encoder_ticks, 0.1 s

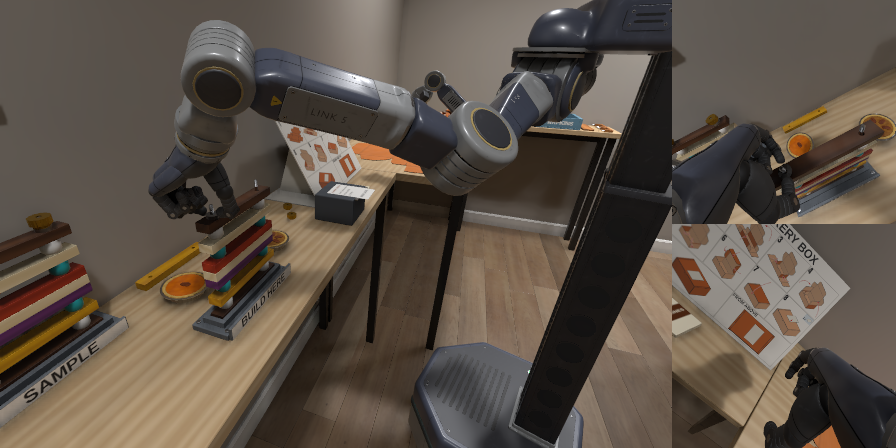R joints 26 42 -24 92 30 -90 -13, 576 -214 131, 5 0 -100, 93 37 5, 42, tips 15 7 121, 16 83 117, 6 44 74, -10 40 66, -21 39 60. L joints 80 81 -49 36 79 -86 -29, 413 686 190, -2 -26 -97, -96 -27 9, 11, tips 18 -28 107, 18 -64 108, 6 -44 65, -10 -43 57, -22 -41 52. Torso joints 604. Base. Camera 0 954 412, 52 -73 -44, -81 -59 2
2348,2525,1771,3094,2390,1021,1901,42,15,7,121,16,83,117,6,44,74,-10,40,66,-21,39,60,2959,2974,1496,2456,2947,1075,1713,11,18,-28,107,18,-64,108,6,-44,65,-10,-43,57,-22,-41,52,604,0,0,2048

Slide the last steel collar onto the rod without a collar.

2297,2500,1748,3108,2357,1041,1950,29,16,15,107,17,73,107,6,44,74,-10,40,67,-21,39,60,2960,2974,1496,2458,2947,1074,1714,18,17,-24,107,17,-70,108,6,-44,71,-10,-41,61,-22,-41,55,604,0,0,2048
